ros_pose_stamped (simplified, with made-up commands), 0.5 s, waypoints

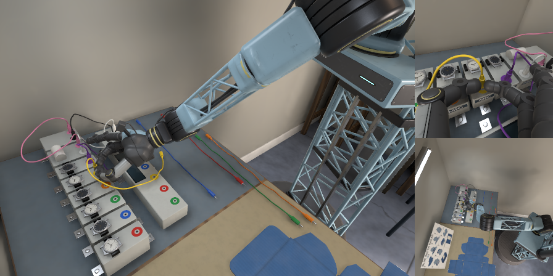R 917 109 84, 89 7 -46, 9 -100 3, 3, tips 0 -17 160, 30 95 176, 0 10 161, -30 94 176. Base. Camera 756 662 612, -22 -76 -61, -97 21 9
pose: {position: {x: 0.9172, y: 0.1093, z: 0.0836}, orientation: {x: -0.852, y: -0.046, z: -0.521, w: 0.012}}
gripper: {position: 0.0032}
thumb: {thumb_x: 0.0000, thumb_y: -0.0167, thumb_z: 0.1598}
index: {index_x: 0.0303, index_y: 0.0951, index_z: 0.1764}
middle: {middle_x: 0.0000, middle_y: 0.0098, middle_z: 0.1610}
ring: {ring_x: -0.0303, ring_y: 0.0943, ring_z: 0.1762}
base: {forward: 0.0000, left: 0.0000, turn_left: 0.000}

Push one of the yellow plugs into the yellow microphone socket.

pose: {position: {x: 0.9174, y: 0.1095, z: 0.0834}, orientation: {x: -0.853, y: -0.046, z: -0.520, w: 0.011}}
gripper: {position: 0.0068}
thumb: {thumb_x: 0.0000, thumb_y: -0.0187, thumb_z: 0.1579}
index: {index_x: 0.0303, index_y: 0.1172, index_z: 0.1633}
middle: {middle_x: 0.0000, middle_y: 0.0168, middle_z: 0.1600}
ring: {ring_x: -0.0303, ring_y: 0.1193, ring_z: 0.1617}
base: {forward: -0.0002, left: 0.0000, turn_left: 0.000}
